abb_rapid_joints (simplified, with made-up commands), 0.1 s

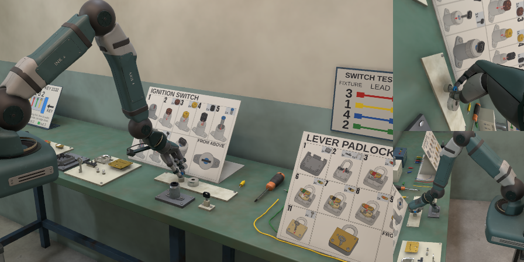R joints 6 45 123 -33 -42, 578 -65 43, 21 -43 -88, 90 44 0, 5, tips 15 33 125, 15 62 126, 6 43 74. Torso joints 721. Camera -310 -1100 650, 65 69 -32, 73 -68 -1
MoveAbsJ [6.0,44.5,122.6,-32.6,-41.9], v10, fine, tool0;
g_MoveTo 4.5;
Set_thumb [15.2,32.9,124.7];
Set_index [15.5,61.6,125.6];
Set_middle [6.4,43.2,74.3];
Set_torso [721.5];

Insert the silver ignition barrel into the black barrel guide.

MoveAbsJ [6.0,44.5,122.6,-32.6,-42.0], v10, fine, tool0;
g_MoveTo 0.0;
Set_thumb [15.2,35.9,123.7];
Set_index [15.6,57.8,125.4];
Set_middle [6.4,43.2,73.3];
